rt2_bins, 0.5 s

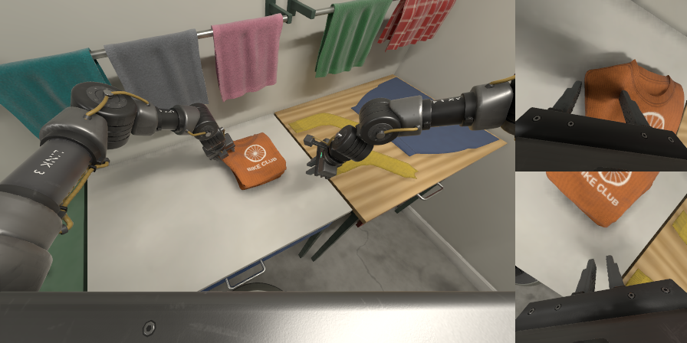R 538 -183 998, 31 27 -91, 95 -19 26, 20. L 683 141 905, 41 -5 -91, 44 -86 25, 68. Base. Head 0 54. Camera 123 -1 1559, 58 0 -81, 0 -100 0

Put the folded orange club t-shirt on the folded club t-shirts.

0 128 128 128 128 128 128 209 131 123 129 133 130 128 133 128 128 128 128 128
